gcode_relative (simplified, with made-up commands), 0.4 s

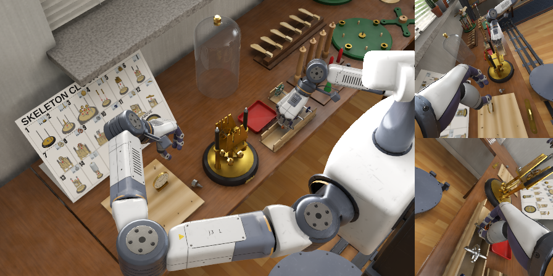R 433 -223 45, 9 0 -100, 1 100 0, 0, tips 15 38 123, 16 54 125, 6 44 71, -10 40 63, -21 39 56. L 504 233 285, -17 -5 -98, -26 96 0, 25, tips 15 -27 124, 24 -67 125, 7 -67 125, -10 -41 66, -22 -39 59. Base. Camera -87 645 1322, 43 -40 -81, -70 -71 -2

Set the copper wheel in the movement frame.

T1 G91 G1 X-0.1 Y0.0 Z3.6 A0.0 B0.0 C0.0 S0.4
T1 M100 (middle) 0.1 0.2 -4.5
T1 M100 (ring) 0.1 0.4 -4.3
T1 M100 (little) 0.0 0.5 -2.7
T2 G91 G1 X0.0 Y0.0 Z0.0 A0.0 B0.0 C0.0 S25.4
